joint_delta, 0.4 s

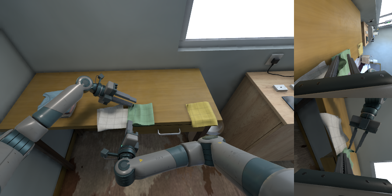R joints 38 8 -98 111 -35 -105 -157, 515 66 858, 94 0 -33, 30 -40 86, 2. L joints 43 31 -49 84 98 -64 26, 635 52 878, 0 -83 -56, 0 -56 83, 34. Torso joints 766. Base. Head -3 49. Camera 133 -3 1488, 66 -3 -75, -5 -100 0

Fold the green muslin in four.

R500500500499501501500498 L501539522510532471484500 B500500500
